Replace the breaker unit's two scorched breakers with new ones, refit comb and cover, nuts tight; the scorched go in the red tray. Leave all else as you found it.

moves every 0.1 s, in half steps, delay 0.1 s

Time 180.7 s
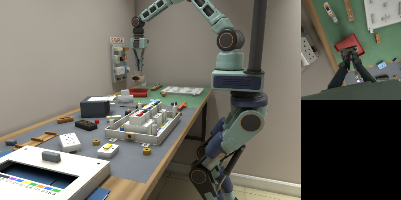C514 R476537618500600500594500467007e549431585

R502562500
R502564498
R500554498
R502540500
R500526500
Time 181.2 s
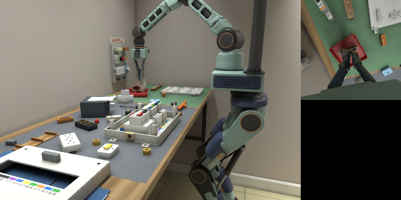C514 R476553618500600500594500467007e545436588

R500512500
R500506500
hold
R500502500500500500512
hold
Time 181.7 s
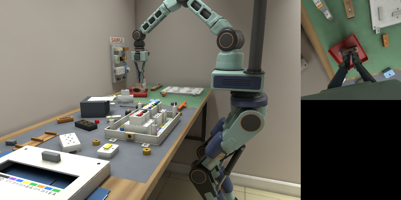C514 R476555618500600500594500467007e544438589

hold
hold
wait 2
R500494500
R499484496
R494468487500496500500
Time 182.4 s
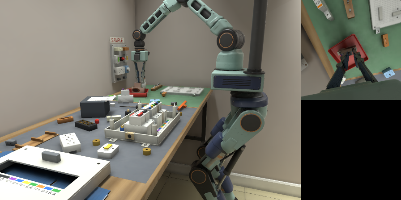C514 R476555618500600500594500467019e544438589

R489460471500492500500
R480462448500488500500
R471470428500484500500
R464484410500482498500
R460494401500480498500
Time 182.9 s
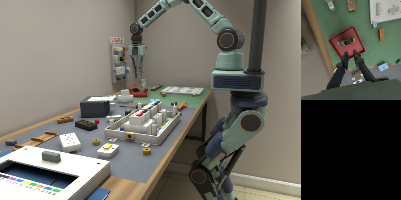C514 R472546607500600500597500475019e545433583

R460500399500480500500
R461502395500480500500
R462502399498480500500
R460500401498480500500
R464500409500482500500
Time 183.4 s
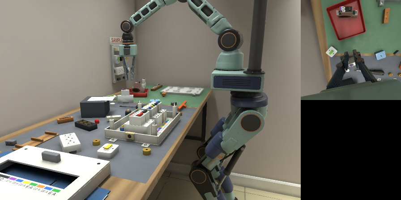C514 R462545580500600500600500494019e538434574

R469500420500486500500
R477500445498490500500
R487500466498494500500
R494500485
R497500494500498502500
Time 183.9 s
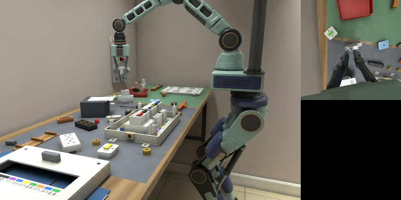C514 R455545561501600500600499506019e532437567

hold
hold
R500504502
R503510504
R505520507
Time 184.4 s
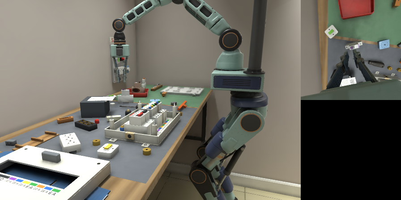C514 R454545561500600500600500507019e532437567

R505528509
R505534507
R505534505
R503530504
R500524502
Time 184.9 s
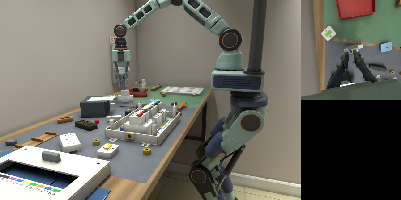C514 R455552562500600500600500507019e531439568

R500514500
R500506500
R500504500
R500504500500500498481
hold
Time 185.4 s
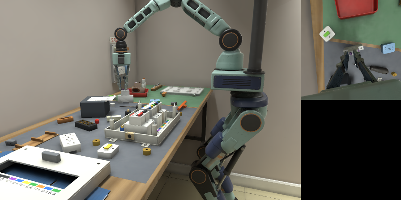C514 R455556563500600500600500506019e530440568

hold
hold
R500502498
hold
hold
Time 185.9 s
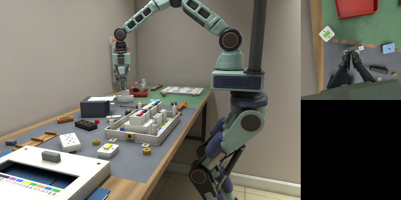C514 R455556563500600500600499506007e529441568

hold
R500492500
R500480500498500500500
R498458500
R500440498500504500500
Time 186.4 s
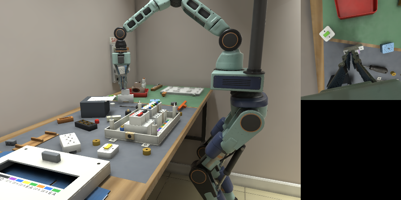C514 R455555563500600500600500506007e530440568

R502426490502518500500
R507420479500536500500
R516426457500560500500
R522444434500578498500
R529468411502590498500
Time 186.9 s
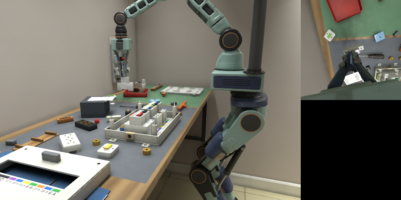C514 R457536558500600500598500479007e538431563

R534484395500598498500
R536494391500600498500
R536498391500602498500
R537500389500602500500
R539500389500600500500
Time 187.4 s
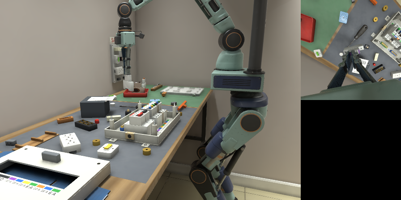C514 R466531530500600500544500410007e544424546

R539498389500600498500
R535498389500600498500
R537500387500602498500
R539500389500600500500
R537500389500600500500
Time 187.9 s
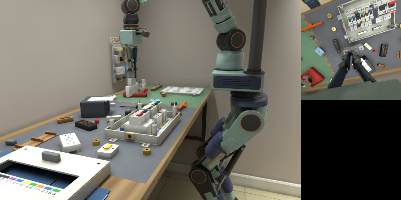C514 R477531499501600500453501412007e549422529

R537498387498602500500
R535500389498600500500
R536500391500598500500
R534498395500594500500
R530498408500584500500
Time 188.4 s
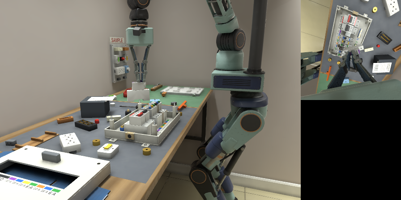C514 R488531469501600500401501485007e554425512

R520500436498560500500
R514500459498538500500
R507500483498518500500
hold
R498498500500500500500
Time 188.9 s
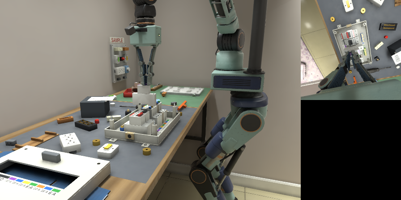C514 R493531453500600499406500534007e557428503

R498498500
hold
R500500502
hold
R500502502500502500500
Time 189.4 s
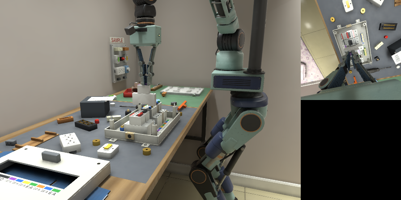C514 R493531453500600499406501534007e557428503

R500502502
R501506504
R501512506
R501520506
R503532504
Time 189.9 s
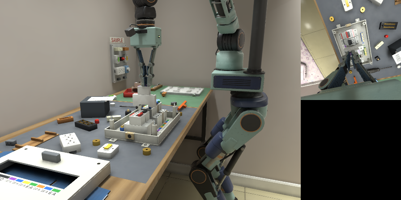C514 R493533454500600499406501534007e557428503

R502546502
R500554500
R500556500
R500552502
R500544502
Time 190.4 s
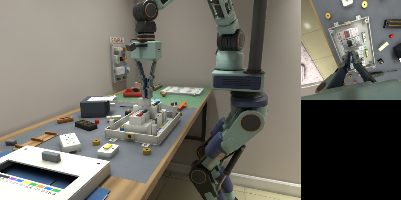C514 R494545455501600500406501534007e554432500

R500532500
R502520500
R502510500
R500506500
R500502500
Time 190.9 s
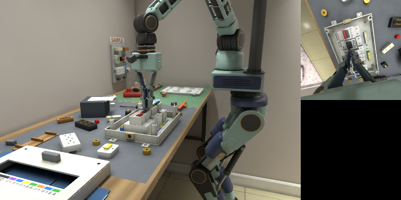C514 R494553455500600499406501534007e552434498

hold
hold
R500502500
R500504500
R500508500
R500512500
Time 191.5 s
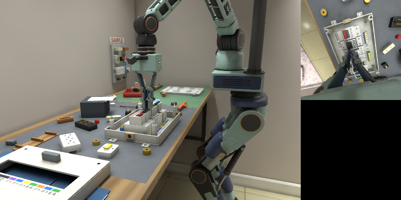C514 R494554455501600499406501534007e552435498

R500514500
R500520500
R500524500
hold
R498518502
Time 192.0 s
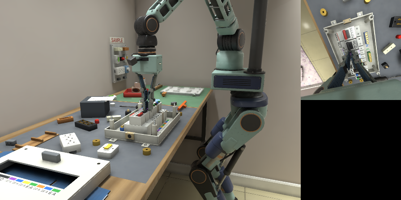C514 R494555454500600500406500534007e551435497

R498514502
R498506502
R498500502
R498496502
R498494502
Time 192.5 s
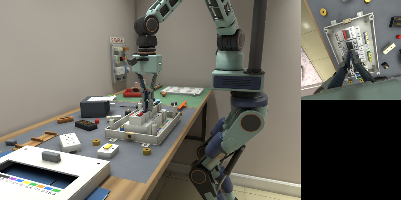C514 R494555454500600500406500534007e552435497

R498492502
hold
hold
R498496502500500500512
R500502500
hold
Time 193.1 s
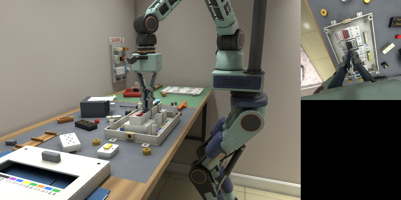C514 R494554455500600499406501534007e552435498

hold
hold
hold
R500496500
R500490500
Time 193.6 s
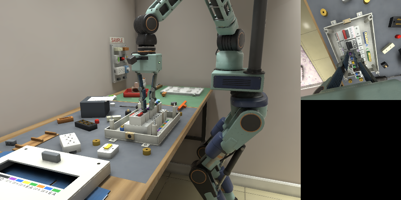C514 R494554455500600500406500534019e552435498

R503480506
R506468513
R511462529
R518466548
R524474561
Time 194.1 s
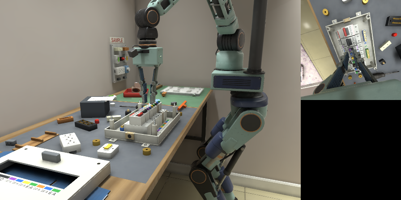C514 R495548458500600500406500534019e555430501

R524486565502500500500
R521496555
R514500538
R509500521
hold
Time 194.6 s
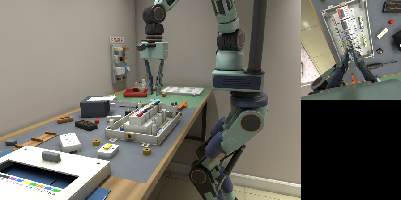C514 R500544472500600500406500534019e560422510

hold
hold
R500500500
hold
R500504500
R500510500
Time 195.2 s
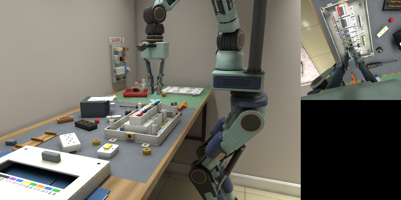C514 R501544474500600500406500534019e561422511

R500518498
R500524498
R502530500
R500534500
R500530500
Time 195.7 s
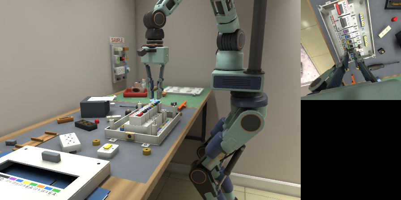C514 R501549473500600500406500534019e558424509

R500524500
R500514502
R500506502
R500502500
hold
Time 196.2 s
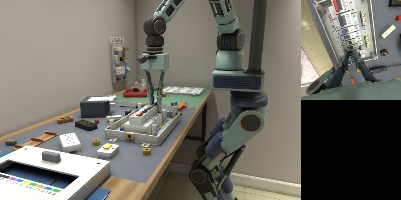C514 R501555473500600500406500534019e556426507

R500502500500500500481
hold
hold
hold
hold
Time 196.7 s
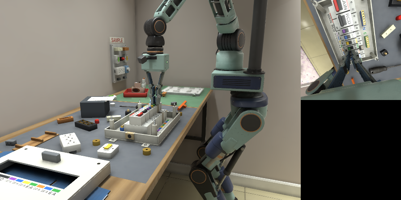C514 R501555473500600500406500534007e556426507

hold
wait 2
R500498500
R500496500
R500490500
R500484500
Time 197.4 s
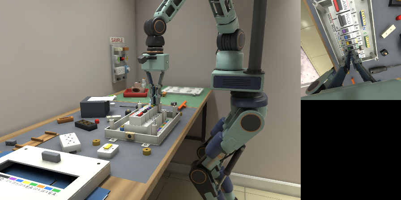C514 R501555473500600500406500534007e556426507

R500476500
R500466500
R500468500
R500460498
R502448500
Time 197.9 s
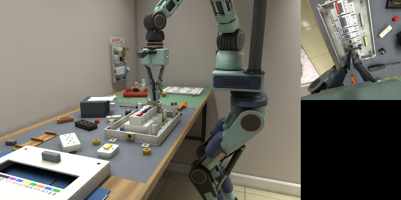C514 R501549473500600500406500534007e559424509

R500440500
R500440498
R500446498
R500460500
R498476500
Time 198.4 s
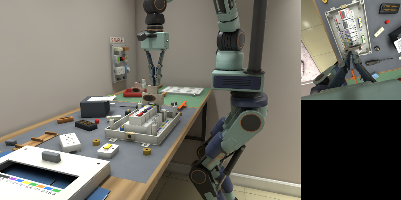C514 R501534473500600500406500534007e564419514

R498490500
hold
hold
hold
R498500514
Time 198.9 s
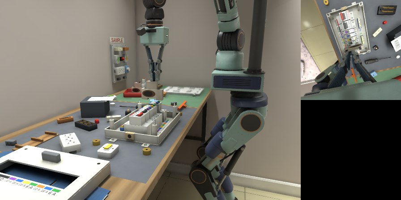C514 R501531473500600500406500534007e565418515

R495500531
R489498556
R486498577
R483500600
R480500608
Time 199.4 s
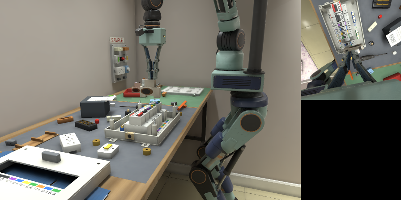C514 R498531487500600500406500534007e566417520

R479498611
R477498613
R479500613
R479500613
R479500611
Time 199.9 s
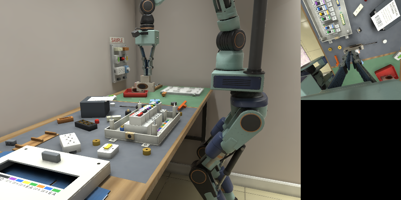C514 R492531518500600500406500534007e565414530

R477500613
R479500611
R479500613
R479498615
R477498613
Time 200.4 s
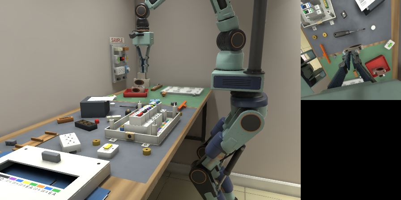C514 R486531546500600500406500534007e560415537

R477500611
R479500613
R479500613
R479500615
R479500611
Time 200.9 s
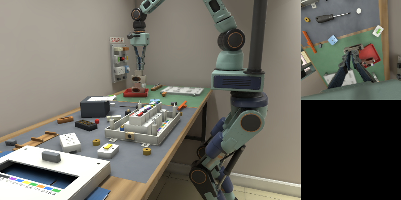C514 R479531580500600499406501534007e550419546

R478500609
R481504600
R483506588
R487506561
R493506535
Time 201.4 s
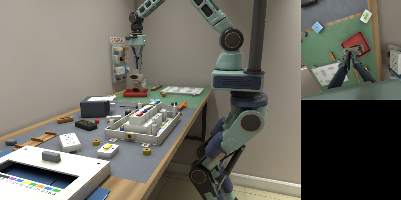C514 R474532606500600499406501534007e540428558

R498504514
R499500504
hold
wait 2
R502502498
R502506498
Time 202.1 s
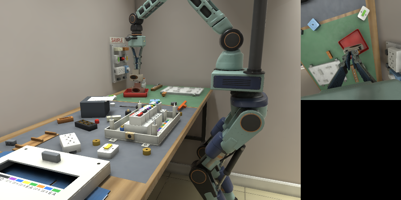C514 R473533609500600500406500534007e538430561

R501510496
R503524495
R503538495
R502554498
R502564500
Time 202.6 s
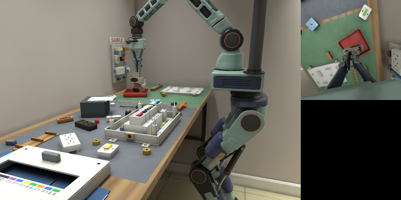C514 R474538608500600500406500534007e537431561

R502564500
R502556500
R500540500
R500526500
R500514500
